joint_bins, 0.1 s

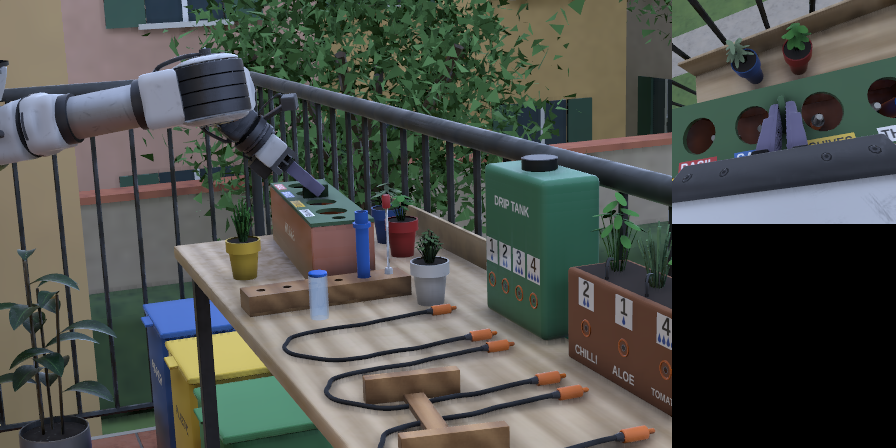R joints 30 100 -95 118 -130 83 97, 780 198 124, 72 -3 -69, -5 -100 -1, 8. Torso joints 643. Base. Camera 341 -1628 467, 24 95 -21, 96 -26 -5

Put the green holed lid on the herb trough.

128 128 129 127 130 128 127 50 128 128 128 128
